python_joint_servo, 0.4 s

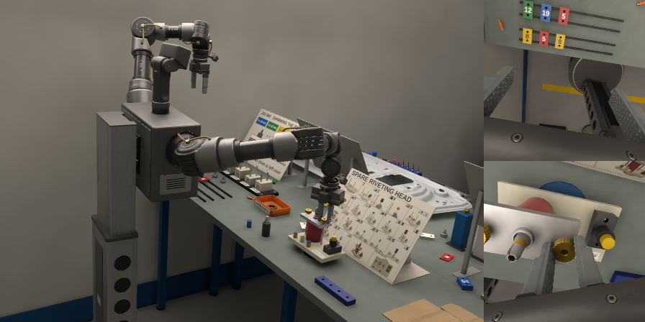R joints 113 44 -121 94 -74 15 -71, 545 -385 143, 0 0 -100, 48 -88 0, 23. L joints -7 147 25 102 -84 57 123, 389 419 461, 0 0 -100, 0 -100 0, 110. Torso joints 747. Base. Camera -649 -1840 961, 47 82 -32, 88 -47 7
right.servo_j([1.969, 0.767, -2.120, 1.637, -1.288, 0.265, -1.242])
right.gripper.move(0.023)
left.servo_j([-0.127, 2.560, 0.435, 1.778, -1.462, 0.989, 2.138])
left.gripper.move(0.110)
torso.move(0.747)
base.move(0.000, 0.000, 0.000)

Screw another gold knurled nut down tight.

right.servo_j([1.963, 0.769, -2.108, 1.633, -1.297, 0.262, -0.307])
right.gripper.move(0.018)
